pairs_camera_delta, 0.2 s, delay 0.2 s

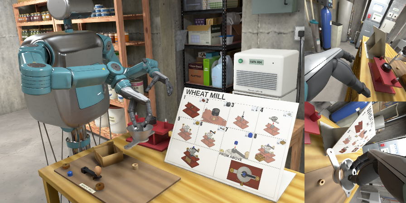R -44 80 1033, 1 98 -20, 97 -6 -25, 15, tips 15 30 124, 24 60 125, 6 59 125. L 30 -53 1481, -28 78 -56, -95 -12 30, 96, tips 15 12 123, 21 -106 124, 4 -106 125. Base. Camera 550, -7 -95 -29

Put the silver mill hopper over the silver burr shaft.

R: position x=+4 y=-49 z=+37 rotation rx=-1.2 ry=-16.8 rz=-5.1 grip=-14 thumb thumb_x=+2 thumb_y=+24 thumb_z=-9 index index_x=-3 index_y=-13 index_z=-5 middle middle_x=-1 middle_y=-11 middle_z=-5 | L: position x=+0 y=+0 z=+0
